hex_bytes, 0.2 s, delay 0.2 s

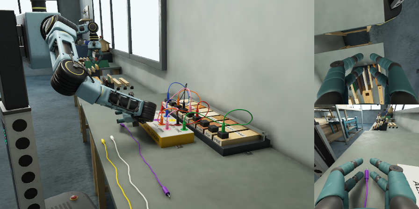R -156 365 1127, -51 33 80, 84 0 54, 14, tips 19 -15 131, 19 15 131, -19 16 131, -19 -15 131. L -410 191 1768, 1 100 -8, -98 0 -17, 14, tips 19 15 131, 19 -15 131, -19 -15 131, -19 15 131. Base. Camera 419, 0 27 96, 100 2 0

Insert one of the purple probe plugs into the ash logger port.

7977FF819800800800DFB800800800800800800800800800800800800800800800800800800E10800800800800800800800800800800800800800800800
